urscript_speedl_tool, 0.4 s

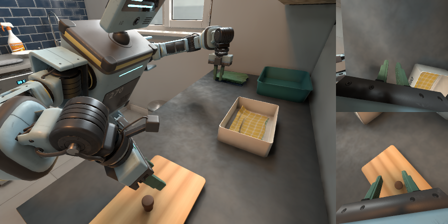R -37 326 257, 47 85 24, 50 -3 -87, 53. L 267 300 860, 1 100 0, 83 -1 -55, 20. Base. Camera 436, 0 51 86, 100 1 0

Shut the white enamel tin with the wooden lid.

speedl(in_tool([-0.129, 0.024, 0.012, -0.01, 0.14, 0.12]), a=5) # right
rq_move(125) # right
speedl(in_tool([0.003, -0.005, 0.000, 0.00, 0.00, 0.00]), a=5) # left
rq_move(208) # left
set_base([0.000, 0.000, 0.000])
